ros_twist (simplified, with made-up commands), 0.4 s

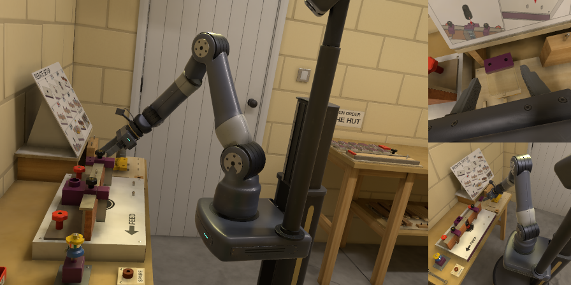R 460 -315 90, 73 -2 -68, -3 -100 0, 70. Base. Camera 540 1042 542, -33 -91 -26, -94 30 15

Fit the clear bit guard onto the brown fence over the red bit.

twist: {linear: {x: 0.040, y: 0.000, z: -0.056}, angular: {x: 0.00, y: 0.00, z: 0.00}}
gripper: {position: 0.070}
cmd_vel: {linear: {x: 0.000, y: 0.000}, angular: {z: 0.000}}
